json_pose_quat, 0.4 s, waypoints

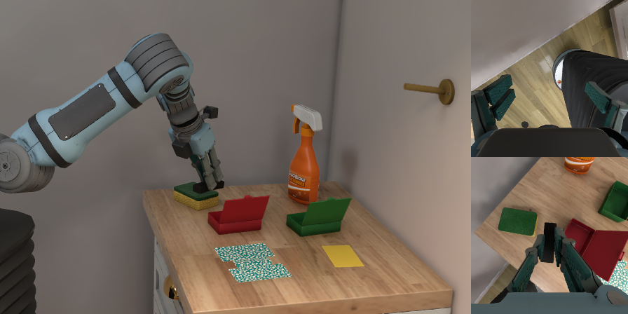R 444 -430 101, 46 -19 -87, -39 -92 -1, 18. L 252 289 90, 0 0 -100, 0 -100 0, 120. Camera -1101 -888 674, 92 24 -31, 26 -96 4
{"right": {"position": [0.444, -0.430, 0.101], "rotation": [0.048, 0.947, -0.191, 0.254], "gripper": 0.018}, "left": {"position": [0.252, 0.289, 0.090], "rotation": [0.000, 1.000, 0.000, -0.001], "gripper": 0.120}}

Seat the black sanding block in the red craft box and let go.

{"right": {"position": [0.428, -0.480, 0.084], "rotation": [0.102, 0.884, -0.390, 0.237], "gripper": 0.017}, "left": {"position": [0.252, 0.290, 0.090]}}
